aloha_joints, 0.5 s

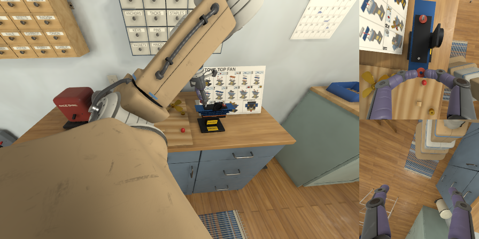R joints 134 26 -94 120 -83 41 94, 295 -182 255, 0 0 -100, 0 100 0, 126, tips 0 -74 146, 0 74 147. L joints 130 1 107 107 69 18 -118, 370 491 182, 27 -5 -96, -19 -98 0, 12, tips 0 18 130, 0 -11 131. Torso joints 539. Base. Head 65 42. Camera 54 76 521, 31 67 -67, 91 -42 0
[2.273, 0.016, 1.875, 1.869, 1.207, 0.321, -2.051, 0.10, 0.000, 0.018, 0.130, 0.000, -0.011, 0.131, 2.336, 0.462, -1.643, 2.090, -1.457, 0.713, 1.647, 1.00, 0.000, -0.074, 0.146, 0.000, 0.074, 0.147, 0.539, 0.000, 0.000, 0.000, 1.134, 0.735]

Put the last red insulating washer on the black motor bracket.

[2.272, 0.050, 1.944, 1.777, 1.184, 0.364, -2.130, 0.00, 0.000, 0.015, 0.129, 0.000, -0.008, 0.129, 2.337, 0.462, -1.642, 2.091, -1.457, 0.715, 1.647, 1.00, 0.000, -0.074, 0.146, 0.000, 0.074, 0.147, 0.539, 0.000, 0.000, 0.000, 1.134, 0.735]
